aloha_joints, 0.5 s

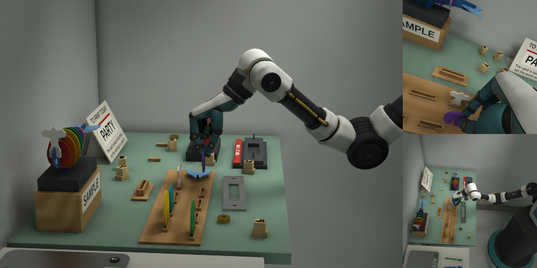R joints 37 24 99 14 -91 37, 594 -377 893, 14 20 -97, 84 -54 1, 0, tips 15 38 124, 17 52 126, 7 44 68, -9 40 60, -20 39 55. Torso joints 258. Base. Camera 1030 1003 1326, -29 -92 -26, -95 30 0
[0.651, 0.414, 1.727, 0.238, -1.588, 0.650, 0.00, 0.015, 0.038, 0.124, 0.017, 0.052, 0.126, 0.007, 0.044, 0.068, -0.009, 0.040, 0.060, -0.020, 0.039, 0.055, 0.258, 0.000, 0.000, 0.000]

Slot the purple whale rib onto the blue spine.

[0.676, 0.554, 1.736, 0.131, -1.721, 0.950, 0.00, 0.016, 0.046, 0.121, 0.018, 0.044, 0.123, 0.007, 0.045, 0.064, -0.010, 0.041, 0.057, -0.020, 0.040, 0.053, 0.258, 0.000, 0.000, 0.000]
